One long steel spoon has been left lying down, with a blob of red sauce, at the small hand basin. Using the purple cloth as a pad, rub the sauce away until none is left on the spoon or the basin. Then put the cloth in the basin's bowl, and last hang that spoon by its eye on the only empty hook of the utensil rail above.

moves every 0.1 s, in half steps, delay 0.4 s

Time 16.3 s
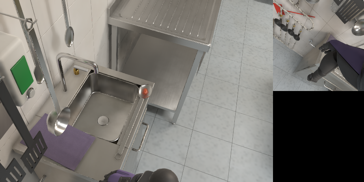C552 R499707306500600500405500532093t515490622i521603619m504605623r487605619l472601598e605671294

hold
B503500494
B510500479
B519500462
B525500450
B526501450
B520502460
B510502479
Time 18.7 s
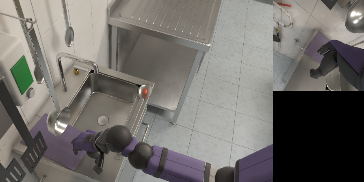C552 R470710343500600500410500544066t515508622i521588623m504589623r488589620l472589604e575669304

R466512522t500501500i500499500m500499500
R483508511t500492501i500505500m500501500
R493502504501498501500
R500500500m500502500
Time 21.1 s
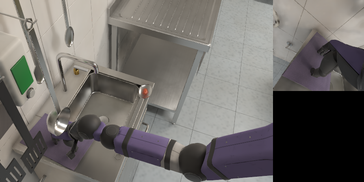C552 R449722356500600500410500543060t515509622i521585623m504585623r488586620l472587605e552658316

hold
Rt500502501i500491501m500496501r500496500l500496501
hold
R501508499m500495500l500496501
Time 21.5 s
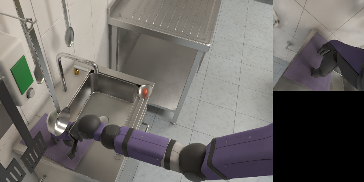C552 R449722357500600500410500543059t515510621i521585622m504584623r488586620l472587605e552658316

Rt500504500m500495500r500496500
Rt500505500i500496500m500495500r500495500
Rt500505500i500490500m500495500l500498500
Rt500505500m500495500r500494500
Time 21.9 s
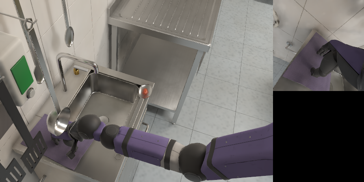C552 R449722357499600500410499543054t515511622i521578623m504582623r488583620l472583606e552658316

R506508497t500505500i500490499m500495500r500494500
Ri500490499m500495500r500494500l500494501
Rt500504500m500496500r500493499l500486502
Rt500504500m500496500r500493500
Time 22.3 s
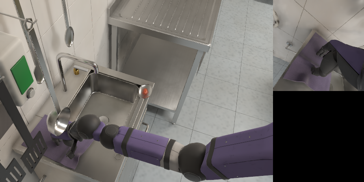C552 R448722357500600500410500543045t515514622i521572624m504576623r488578620l472581606e551658316

Rt500505500i500496499m500496500r500494500
Rt500505500i500495499r500495500l501500500
Rt501506500i500497499m500497501r500494500l500499500
Rt501506500i500499500m500497501r500494500l500490499
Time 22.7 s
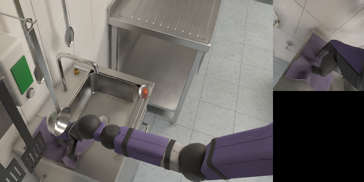C552 R449722357500600500410500543033t515517622i521562623m504569622r488570619l472571608e551658316

Rt501506500i500497499m500497501r500495500l500503500
Rt500506500i500496499m500496500r500494500l501500500
Rt500506500i500497499m500496500r500494500l501494499
Rt500506500i500503501m500496500r500494500l500489499
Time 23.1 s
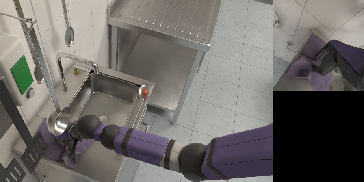C552 R449722357500600500410500543025t515522622i521558622m504565622r488562620l472567608e551658316

Rt500506500i500498500m500496501r500494500
Rt500506500i500503501m500496501r500494500
Rt500506500i500497499m500496500l500498500
Rt500506500i500496499m500495500
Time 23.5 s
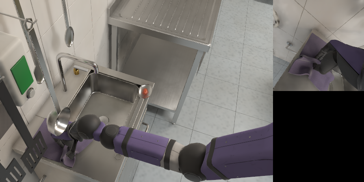C552 R449722357500600500410500543014t515528622i521555621m504560622r488555620l472560608e551658316

Rt500506500i500497499m500495500l500498500
Rt500502500m500495500l500495499
Ri500496499m500494499
Rm500499499
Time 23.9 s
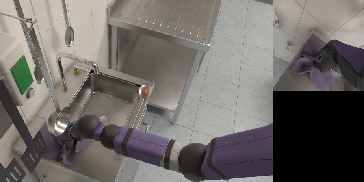C552 R449722357500600500410500543007t515534622i521556621m504555623r488549620l472555607e551658316

Ri500496499
R507508499i500496499
hold
R504508499t501512497m500497499
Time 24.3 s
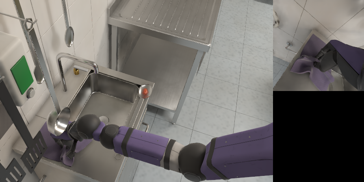C552 R448721357500600500410500543005t514533623i521553621m504552624r488548620l472550606e551658316

Rt503528488i499488495m500492496
Rt506542475i498480490m501487493
R503510500t508545471i497476488m501485492
hold
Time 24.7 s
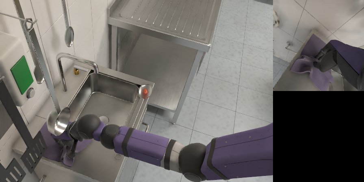C552 R449721357500600500410500543004t515533623i521552620m504553623r488548620l472550606e552658316

hold
R504508499t507544471i497476487m501485493
Ri497475487
Rm501484492
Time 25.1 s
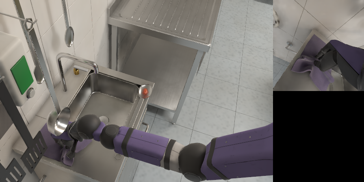C552 R449722357500600500410500543000t515537622i522552620m504552623r488548620l472550606e551658316

hold
R504496499500500500500
R517478498501500504500
R530458496504500510500
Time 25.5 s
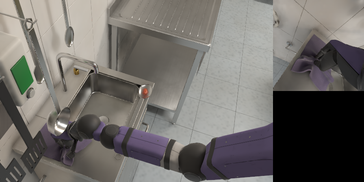C552 R449721357500600500410500543000t515537622i522553620m504551623r488548620l472550606e551658316

R543432495508500514500t508544470
R548412498508500517500
R559408504508500517500
R570416513508502517500
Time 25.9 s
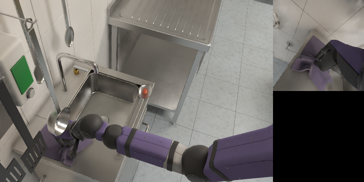C552 R451718356497600501410497543000t515537622i521553620m503551623r488548620l472550606e554660315

R580432520507506516500
R588446532507508513500
R594458540508510511500
R598468544507510510500
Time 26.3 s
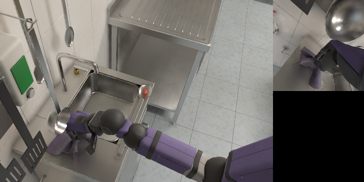C552 R462700357485599508411483542000t515538622i521553621m503551624r488548620l472550606e569666310

R598474544504512510500
R598474547504512510500
R598476544505512509500
R598476547505512509500
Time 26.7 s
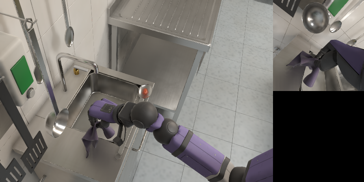C552 R481689364476596514416472547000t515538622i521553621m503552624r488548620l472550606e585670305

R594482551504512507500
R589488561503514506500
R583496570500516503500
R578506578499518499500i497474486m502483491
